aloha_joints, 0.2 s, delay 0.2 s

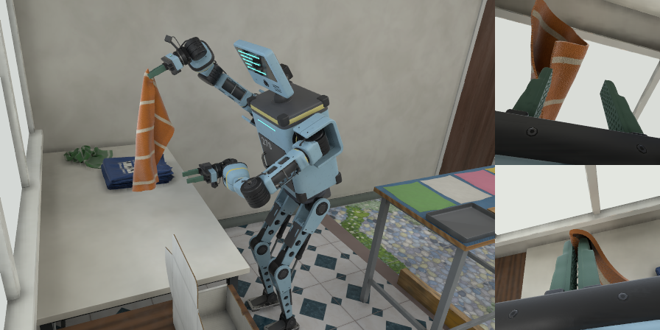R joints 144 10 -82 63 64 -81 -125, 651 -54 1439, 88 -1 -47, -2 -100 -2, 4. L joints 81 12 -97 109 -25 -99 94, 517 -16 990, 100 -1 -9, 1 100 -2, 58. Torso joints 460. Base. Camera 997 1517 1769, -41 -82 -40, -90 43 6
[1.421, 0.210, -1.695, 1.904, -0.438, -1.722, 1.647, 0.52, 2.521, 0.170, -1.435, 1.102, 1.122, -1.408, -2.180, 0.04, 0.460, 0.000, 0.000, 0.000]

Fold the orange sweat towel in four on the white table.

[1.409, 0.121, -1.663, 1.779, -0.431, -1.749, 1.641, 0.52, 2.521, 0.171, -1.436, 1.103, 1.122, -1.408, -2.183, 0.00, 0.460, 0.000, 0.000, 0.000]
